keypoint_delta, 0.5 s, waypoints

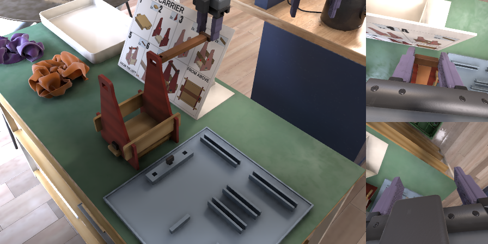R 355 446 883, 0 100 0, 100 0 -4, 94. L 72 510 889, -4 100 4, 68 6 -73, 43. Base. Camera 1628, 0 70 71, 100 0 0

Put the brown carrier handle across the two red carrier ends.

R500500500 L401499410494500507507501493 B500500500
